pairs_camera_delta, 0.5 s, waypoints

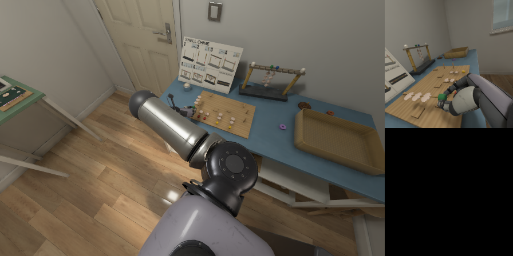R 5 -124 787, 40 -39 83, 90 36 -26, 5, tips 13 27 105, 13 51 106, 6 37 58, -8 35 51. Base. Head -55 58. Camera 1490, 0 -53 -85

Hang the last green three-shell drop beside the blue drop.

position x=+3 y=+0 z=+0 rotation rx=+0.0 ry=-0.1 rz=+0.1 grip=-5 thumb thumb_x=+2 thumb_y=+6 thumb_z=-1 index index_x=+1 index_y=-7 index_z=-2 middle middle_x=+0 middle_y=+0 middle_z=+0 ring ring_x=+0 ring_y=+0 ring_z=+0 | base forward=-75 left=-68 turn_left=+3.1
